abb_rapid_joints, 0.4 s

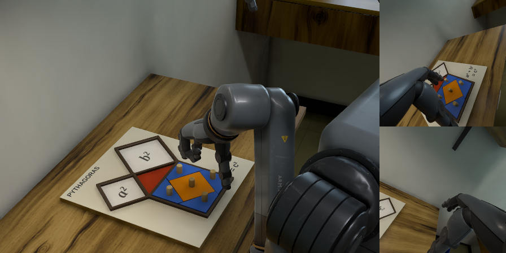R joints 71 89 -38 123 85 -85 53, 542 -247 1122, 0 0 -100, 100 0 0, 96, tips 17 -13 122, 29 106 124, 6 107 125, -18 107 121. L joints 8 -5 -45 140 -18 -115 18, 387 27 908, 0 0 -100, -96 29 0, 96, tips 17 13 122, 29 -105 124, 6 -107 125, -13 -40 67. Torso joints 553. Camera -128 715 1582, 52 -64 -56, -78 -63 0
T_ROB_R: MoveAbsJ [70.7,89.3,-38.4,122.9,84.9,-85.0,53.3], vmax, fine, tool0;
T_ROB_R: g_MoveTo 96.0;
T_ROB_R: Set_thumb [16.8,-12.7,121.9];
T_ROB_R: Set_index [29.1,105.9,123.5];
T_ROB_R: Set_middle [5.6,107.0,124.6];
T_ROB_R: Set_ring [-18.0,106.8,121.1];
T_ROB_L: MoveAbsJ [7.6,-5.5,-44.7,140.0,-18.5,-115.0,17.8], vmax, fine, tool0;
T_ROB_L: g_MoveTo 96.0;
T_ROB_L: Set_thumb [16.6,12.9,121.9];
T_ROB_L: Set_index [29.0,-105.4,123.7];
T_ROB_L: Set_middle [5.6,-106.8,124.7];
T_ROB_L: Set_ring [-13.1,-40.1,66.7];
Set_torso [553.1];

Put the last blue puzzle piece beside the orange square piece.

T_ROB_R: MoveAbsJ [68.5,90.5,-39.1,124.8,83.6,-82.5,54.2], vmax, fine, tool0;
T_ROB_L: MoveAbsJ [6.8,-5.3,-44.9,140.0,-18.7,-114.3,17.7], vmax, fine, tool0;
T_ROB_L: Set_thumb [16.9,12.6,121.7];
T_ROB_L: Set_index [28.6,-105.3,123.8];
T_ROB_L: Set_middle [5.6,-107.4,124.5];
T_ROB_L: Set_ring [-13.1,-40.1,66.8];
Set_torso [570.0];
